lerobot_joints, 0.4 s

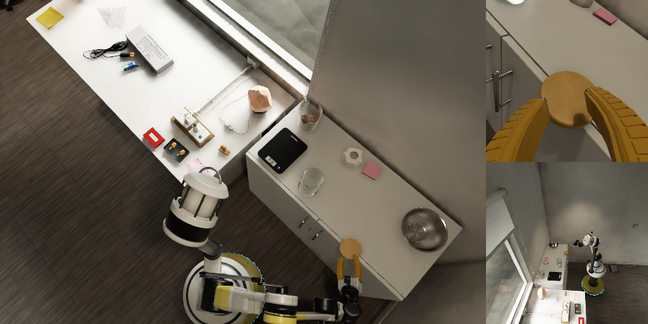R joints 6 39 147 57 85 60, 597 159 66, 18 82 -54, 88 11 46, 44. Torso joints 10. Camera 203 49 1649, -5 34 -94, 100 2 -5
{"j1.pos": 6.0, "j2.pos": 39.3, "j3.pos": 147.4, "j4.pos": 57.3, "j5.pos": 84.7, "j6.pos": 60.0, "grip.pos": 39, "t1.pos": 10.1}

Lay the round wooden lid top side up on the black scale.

{"j1.pos": 11.5, "j2.pos": 47.3, "j3.pos": 156.7, "j4.pos": 69.0, "j5.pos": 88.0, "j6.pos": 26.1, "grip.pos": 48, "t1.pos": 10.1}
